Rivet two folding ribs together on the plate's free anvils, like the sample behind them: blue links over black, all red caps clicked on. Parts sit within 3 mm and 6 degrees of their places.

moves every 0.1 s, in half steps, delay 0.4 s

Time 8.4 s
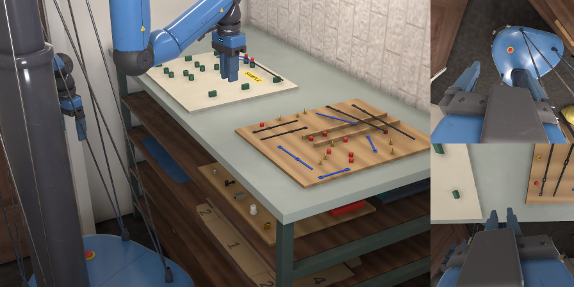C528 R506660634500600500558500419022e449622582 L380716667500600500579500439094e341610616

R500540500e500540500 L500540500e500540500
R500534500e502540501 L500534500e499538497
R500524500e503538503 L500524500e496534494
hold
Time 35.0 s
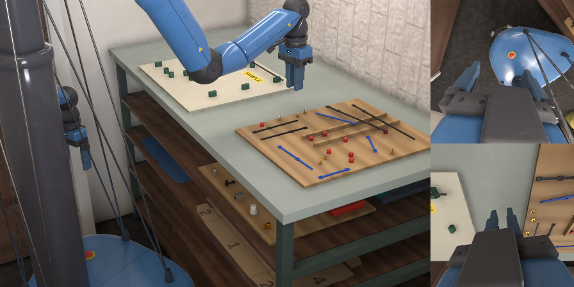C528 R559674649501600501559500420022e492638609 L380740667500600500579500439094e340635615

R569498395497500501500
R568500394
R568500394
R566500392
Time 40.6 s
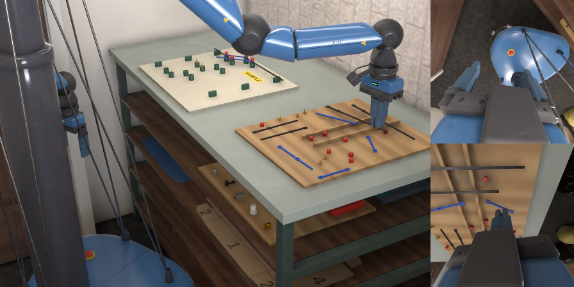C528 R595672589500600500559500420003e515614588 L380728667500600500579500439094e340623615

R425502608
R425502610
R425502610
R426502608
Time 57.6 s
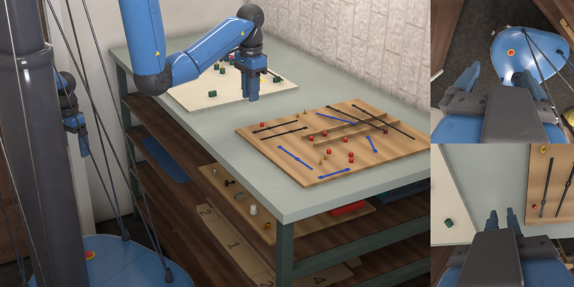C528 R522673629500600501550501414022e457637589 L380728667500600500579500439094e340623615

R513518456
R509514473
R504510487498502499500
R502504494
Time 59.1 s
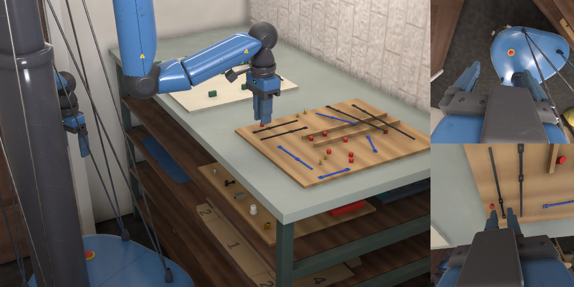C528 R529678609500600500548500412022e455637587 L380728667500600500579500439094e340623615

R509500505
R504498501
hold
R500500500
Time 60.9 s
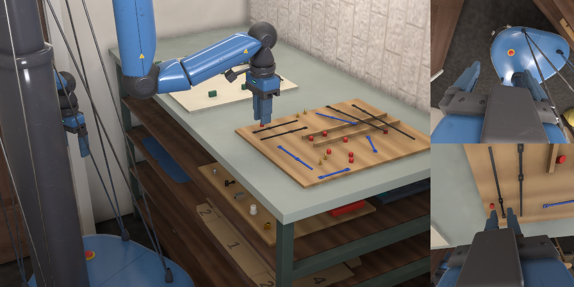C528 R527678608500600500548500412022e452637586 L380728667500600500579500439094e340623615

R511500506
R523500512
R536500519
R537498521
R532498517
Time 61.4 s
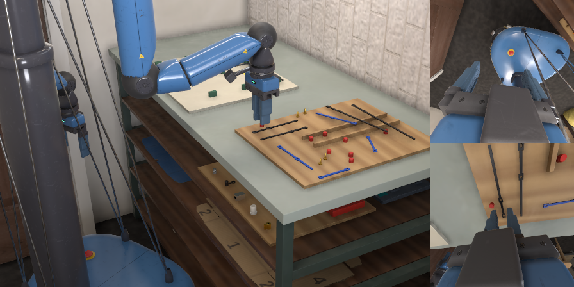C528 R528678608500600500548500412022e453637587 L380728667500600500579500439094e340623615

R520500511
R509500505
hold
hold
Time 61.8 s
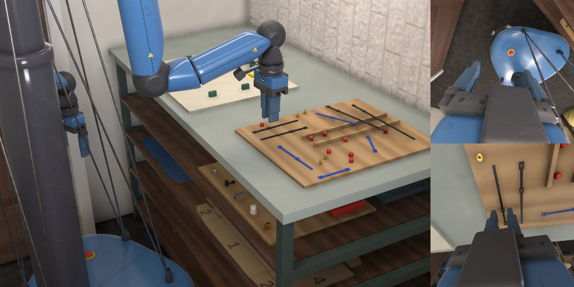C528 R535678612500600500548500412022e461637589 L380728667500600500579500439094e340623615

hold
R500510500500500500495
R500520500
R500524500
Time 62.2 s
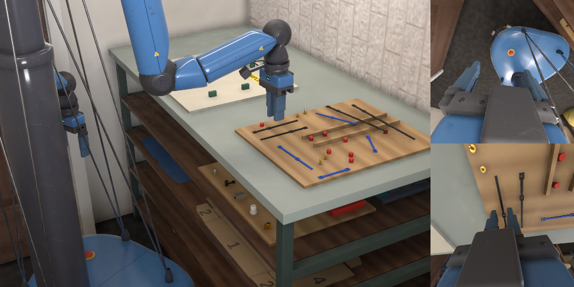C528 R537678613500600500548500412022e462637590 L380728667500600500579500439094e340623615

R500522500
R500518500
R500512500
R500506500
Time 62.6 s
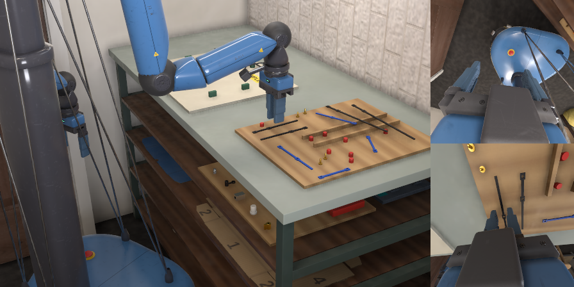C528 R537681613500600500548500412022e462637590 L380728667500600500579500439094e340623615

R500504500
hold
hold
R500498500500500500483
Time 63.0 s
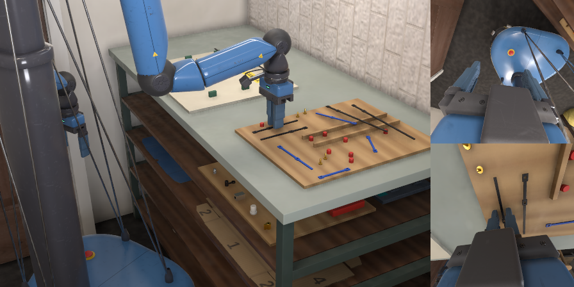C528 R537685613500600500548500412017e461637589 L380728667500600500579500439094e340623615

hold
R500500500
hold
hold
hold
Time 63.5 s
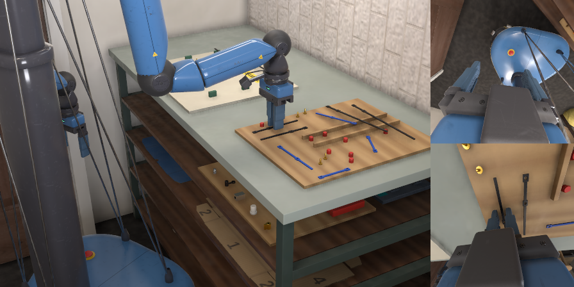C528 R537685613500600500548500412017e461637589 L380728667500600500579500439094e340623615

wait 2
R500488500
R499474502
R498464506500498500500
R494460513500494500500
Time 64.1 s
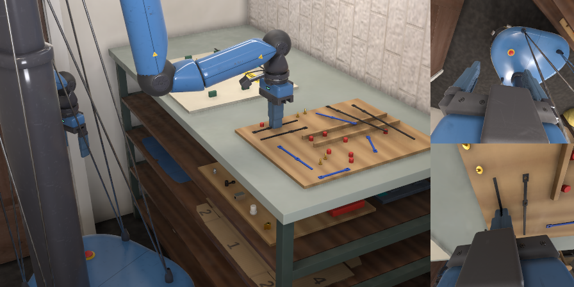C528 R537685613500600500548500412004e461637589 L380728667500600500579500439094e340623615

R486466529500488500500
R478474547500484500500
R469486568500478500500
R461496584500472500500
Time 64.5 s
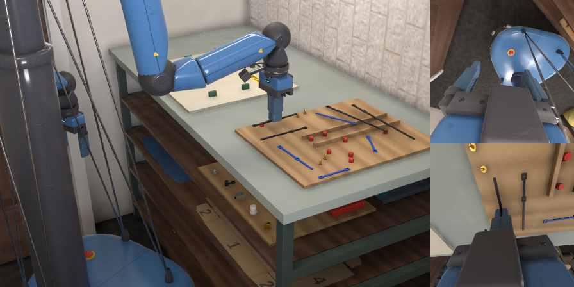C528 R536678615500600500549500413004e462637590 L380728667500600500579500439094e340623615

R454500598502466501500
R448500609502462501500
R445500612502462501500
R446500615501462503500
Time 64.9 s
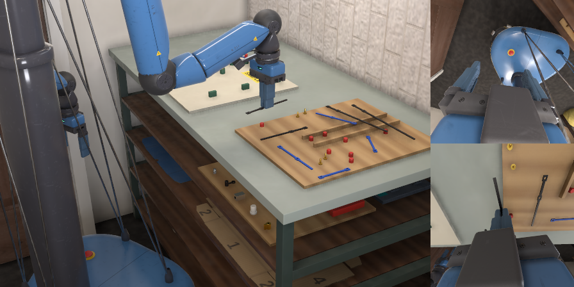C528 R530675629501600499563499422004e462637591 L380728667500600500579500439094e340623615

R446500615501460503500
R446500615500460500500
R446500615502460501500
R446500615502460501500
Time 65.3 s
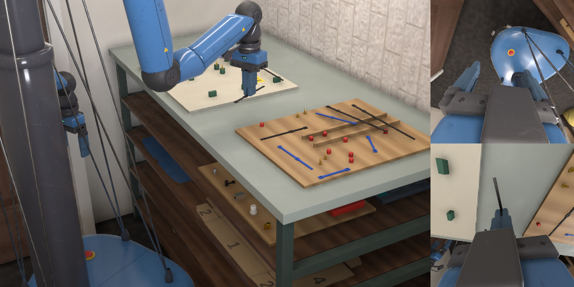C528 R518675653500600500583500444004e464636597 L380728667500600500579500439094e340623615

R446500615502462501500
R446500615502462501500
R446500615502460501500
R446498615500460500500
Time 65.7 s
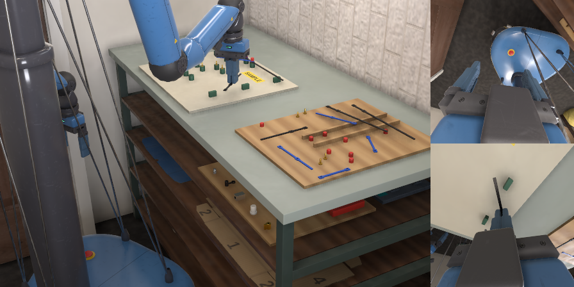C528 R506675678500600499596499471004e468633610 L380728667500600500579500439094e340623615

R446498615500462500500
R449500614502462501500
R451500608502462501500
R453498600502466501500
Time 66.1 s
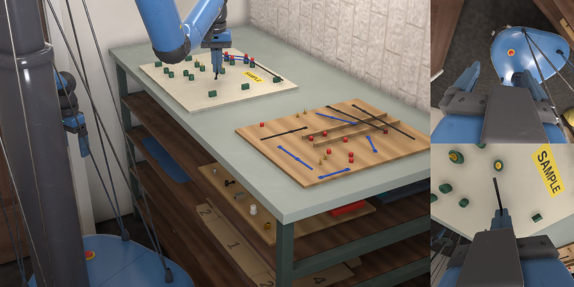C528 R494675703500600499600500501004e468626629 L380728667500600500579500439094e340623615

R462498588502470501500
R469498574502474501500
R476498557502480501500
R481498542502486501500
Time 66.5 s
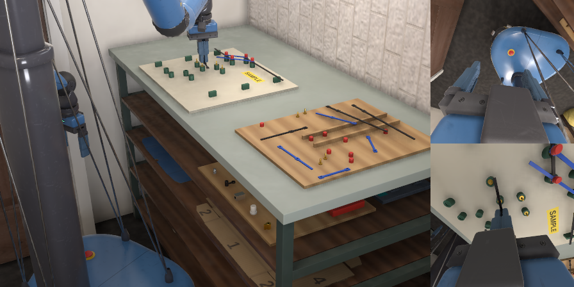C528 R483675727500600499596500528004e467612649 L380728667500600500579500439094e340623615

R489500526
R496498511500496500500
R499498504
hold
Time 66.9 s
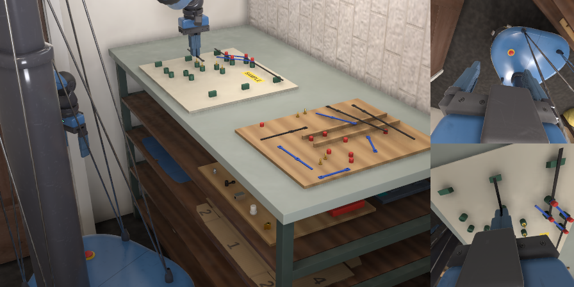C528 R477675740500600500590500543004e466594664 L380728667500600500579500439094e340623615

hold
hold
R501504498
R501506498
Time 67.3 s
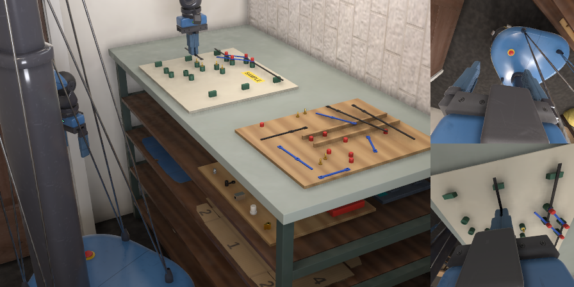C528 R476675741500600500590500544004e466587668 L380728667500600500579500439094e340623615

hold
hold
hold
R503498497
R506496489
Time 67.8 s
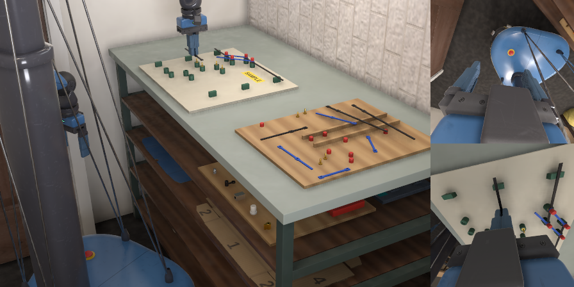C528 R476675741500600500590500544004e466586668 L380728667500600500579500439094e340623615

R512496477
R517494468
R518494466
R515496469
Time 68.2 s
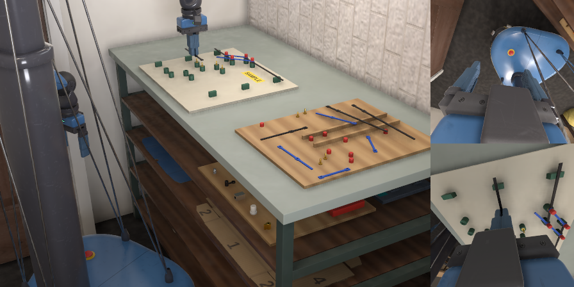C528 R477675741500600500590500544004e466592665 L380728667500600500579500439094e340623615

R509498480500500500500
R505500491
hold
hold
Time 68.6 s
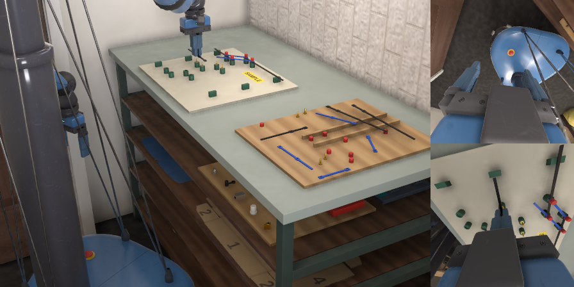C528 R480674734500600500590500544004e466605655 L380728667500600500579500439094e340623615

hold
B500501500
B504508500
B510519500
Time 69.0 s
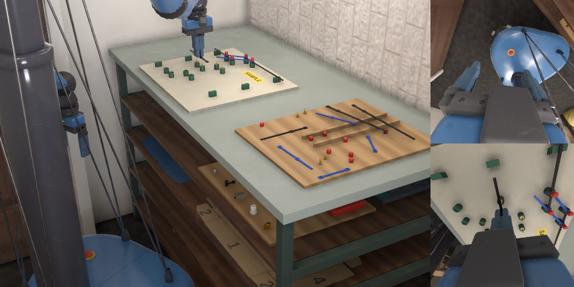C528 R481674732500600500590500544004e467606654 L380728667500600500579500439094e340623615

B513526500
B511523500
R496502505
hold
hold
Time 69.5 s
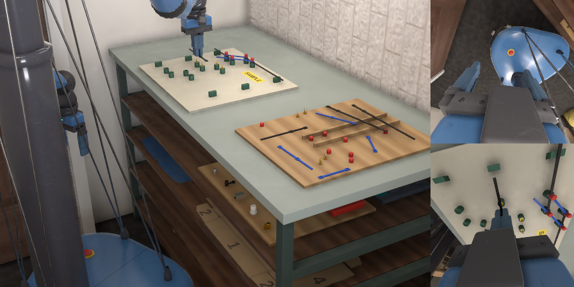C528 R479673737500600501590500544004e463606661 L378728672500600501579501439094e337623622

hold
hold
hold
hold
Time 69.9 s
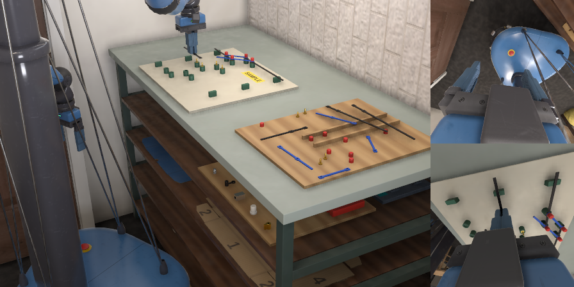C528 R475674743500600499590500544004e462606664 L375729678500600499579499439094e336623625

hold
hold
hold
R502502494
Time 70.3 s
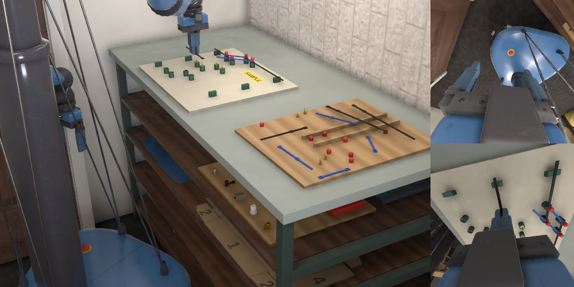C528 R476674742500600500590500544004e462606663 L375728676500600500579500439094e336623625

R502504494
R501504498
hold
R501500498
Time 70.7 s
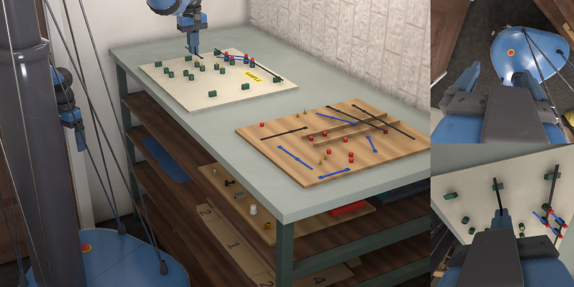C528 R476674741500600500590500544004e462607663 L376728676500600500579500439094e336623625

hold
hold
hold
hold
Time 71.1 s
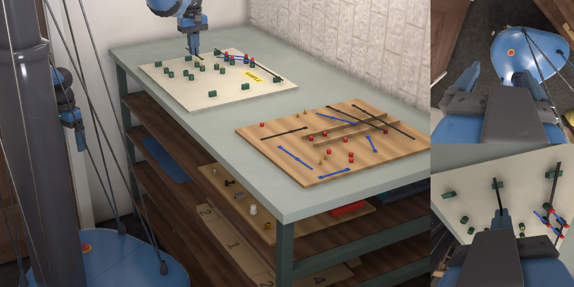C528 R477675741500600500590500544004e462607663 L375728677500600500579500439094e336623625

hold
R500498500
R499498502
hold
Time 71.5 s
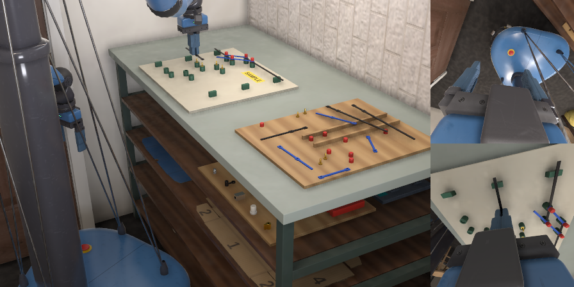C528 R477675741500600500590500544004e462607663 L375728677500600500579500439094e336623625

hold
hold
R498506499
R498514499
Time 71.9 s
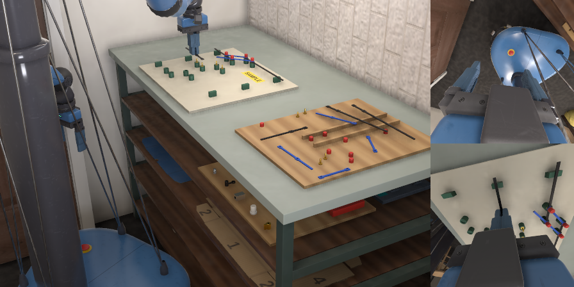C528 R477674741500600500590500544004e462607663 L375728677500600500579500439094e336623625

R500514500
R500508500
R500508500
R500512500
R500512500
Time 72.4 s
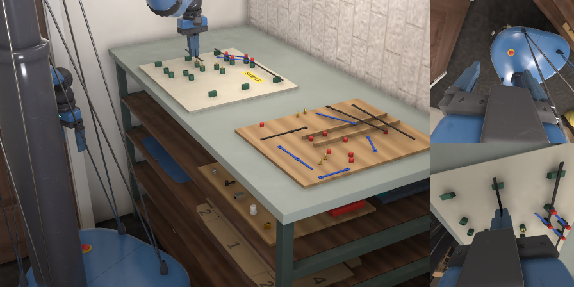C528 R476677741500600500590500544004e462607663 L375728677500600500579500439094e336623625

R500510500
R500508500
R500506500
hold
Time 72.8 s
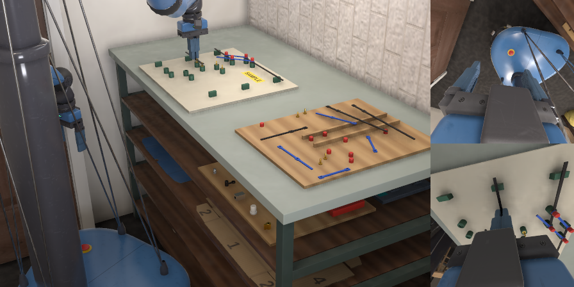C528 R476679741500600500590500544004e462606664 L375728677500600500579500439094e336623625

hold
R500500500500500500510
R500500500500500500509
hold
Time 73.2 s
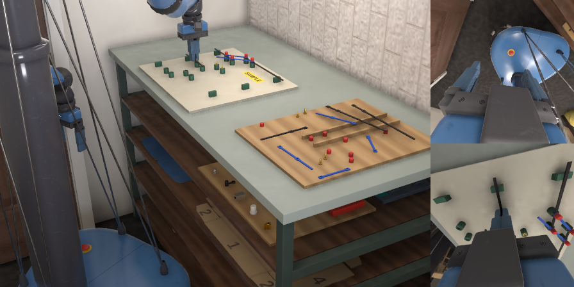C528 R476680741500600500590500544004e462606664 L375728677500600500579500439094e336623625

hold
hold
hold
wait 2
R501490498500500500509
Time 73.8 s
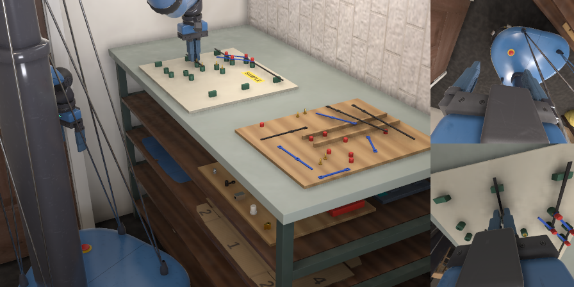C528 R476681741500600500590500544013e462606664 L375728677500600500579500439094e336623625

R501482498
R504478495
R510474489
R525476477
R538484462
R554492446498500499500
